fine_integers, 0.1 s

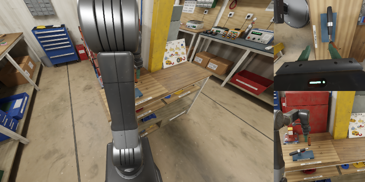R 486 -103 1135, 0 0 -100, 93 35 0, 60. Camera -88 -15 1524, 72 -12 -69, -17 -99 0
48573,-10294,113456,17829,25839,-6,6020

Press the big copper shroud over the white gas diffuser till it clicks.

47852,-10066,113224,17843,25840,-67,6020
